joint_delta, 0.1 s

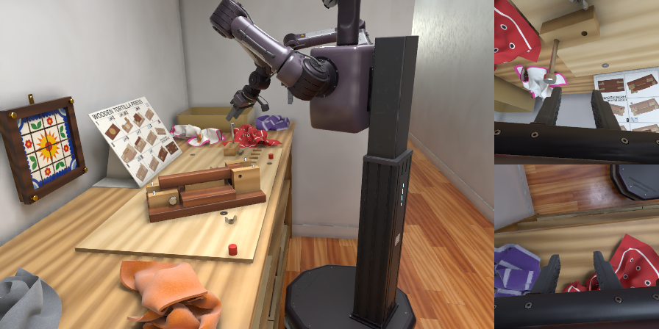R joints 138 48 -138 97 -79 28 99, 495 -334 1009, 0 0 -100, -48 88 0, 44. L joints 132 21 -122 124 -66 -18 13, 512 85 1000, 68 5 -73, -7 100 0, 40. Torso joints 677. Base. Camera -473 1155 1279, 62 -72 -32, -77 -64 -4

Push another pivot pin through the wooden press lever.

R501499501500499501500500 L486434505494496431537500 T499 B500500500
